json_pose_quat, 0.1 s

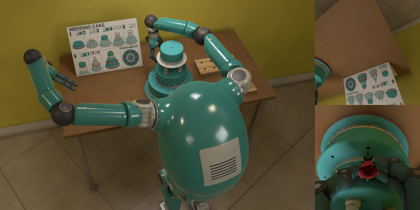R 574 -38 880, -27 -10 -96, 40 -92 -2, 22, tips 0 -20 145, 12 19 147, -12 19 147. L 450 540 1026, 25 -24 -94, 69 72 0, 126, tips 0 102 126, 12 -101 129, -12 -102 128. Base. Camera -726 485 2104, 61 -24 -76, -37 -93 0
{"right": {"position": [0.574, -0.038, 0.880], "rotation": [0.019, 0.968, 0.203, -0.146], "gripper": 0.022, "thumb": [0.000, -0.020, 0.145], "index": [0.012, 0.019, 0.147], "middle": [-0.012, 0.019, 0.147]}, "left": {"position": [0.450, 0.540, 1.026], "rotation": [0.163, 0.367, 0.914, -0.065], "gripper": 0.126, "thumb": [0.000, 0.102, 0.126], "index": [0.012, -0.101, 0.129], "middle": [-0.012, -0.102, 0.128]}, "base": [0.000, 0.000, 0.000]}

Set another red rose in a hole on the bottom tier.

{"right": {"position": [0.576, -0.039, 0.875], "rotation": [0.025, 0.966, 0.202, -0.156], "gripper": 0.007, "thumb": [0.000, -0.013, 0.143], "index": [0.012, 0.012, 0.145], "middle": [-0.012, 0.012, 0.145]}, "left": {"position": [0.449, 0.540, 1.026], "thumb": [0.000, 0.102, 0.125], "index": [0.012, -0.103, 0.129], "middle": [-0.012, -0.102, 0.129]}}
